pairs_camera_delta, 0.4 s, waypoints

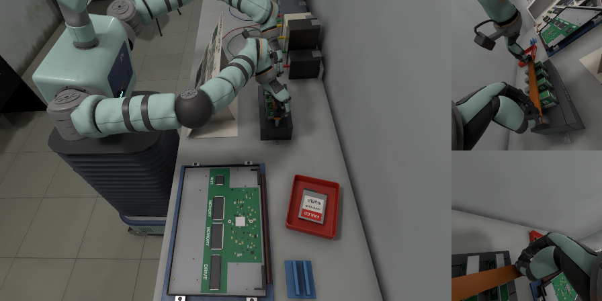R 177 -131 853, 11 58 81, 62 59 -51, 5, tips 19 33 102, 20 44 103, 7 57 106. L 176 -286 962, 10 58 81, -40 -72 57, 17, tips 19 -24 104, 20 -54 105, 4 -53 104. Base. Camera 743, -9 -58 -81

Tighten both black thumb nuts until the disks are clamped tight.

R: position x=-1 y=+0 z=+0 rotation rx=+0.6 ry=-0.6 rz=+0.1 grip=+6 thumb thumb_x=+0 thumb_y=-4 thumb_z=+0 index index_x=+0 index_y=+3 index_z=+0 middle middle_x=+0 middle_y=+3 middle_z=+0 | L: position x=+1 y=-1 z=+1 rotation rx=+0.7 ry=+0.0 rz=+0.0 grip=-16 thumb thumb_x=-14 thumb_y=-24 thumb_z=-10 index index_x=-3 index_y=+14 index_z=-5 middle middle_x=+0 middle_y=+9 middle_z=-5 | base forward=+0 left=+0 turn_left=+0.0
